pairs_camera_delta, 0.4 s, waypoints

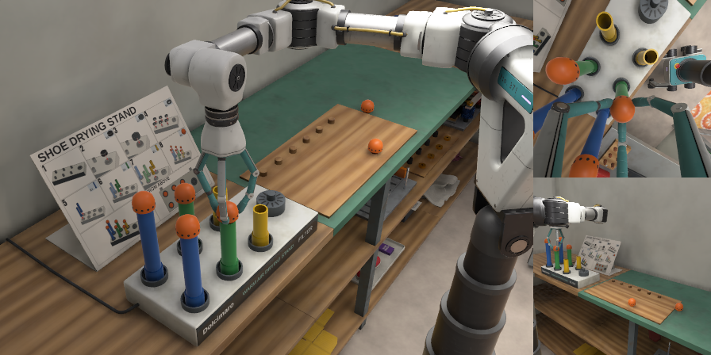R -79 68 1091, 0 84 54, 85 28 -45, 35, tips 0 -24 198, 22 13 199, -20 12 199. Base. Camera 1742, 1 -81 -58

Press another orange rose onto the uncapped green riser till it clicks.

position x=+0 y=+10 z=+7 grip=-15 thumb thumb_x=+0 thumb_y=+24 thumb_z=-8 index index_x=-31 index_y=-19 index_z=-13 middle middle_x=+31 middle_y=-19 middle_z=-14
